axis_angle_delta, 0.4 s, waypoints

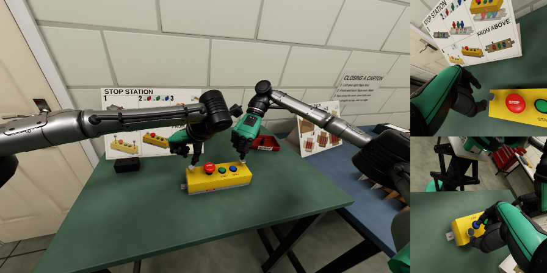R 451 -318 995, 1 0 -100, -56 83 0, 16, tips 15 25 124, 15 69 126, 6 44 74, -10 41 66, -21 39 60. L 476 -120 1005, 0 0 -100, -93 -36 0, 16, tips 15 -25 124, 15 -69 125, 6 -44 74, -10 -40 66, -21 -39 60. Base. Camera 152 -34 1297, 78 -33 -53, -36 -93 5

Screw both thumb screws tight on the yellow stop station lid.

right position: 0.0 0.0 -0.1; rotation: -0.90 -0.10 -0.43 0.2; gripper: 1.5; thumb: 0.0 0.0 0.0; index: -0.1 0.0 0.0; middle: 0.0 0.0 0.0; ring: 0.0 0.0 0.0; little: 0.0 0.0 0.0
left position: 0.0 -1.0 -1.2; rotation: 0.01 0.20 0.98 2.5; gripper: 1.6; thumb: 0.0 -0.1 0.0; index: -0.1 0.0 0.0; middle: 0.0 0.0 -0.1; ring: 0.0 0.0 0.0; little: 0.1 0.0 0.0
base: 0.0 0.0 0.0
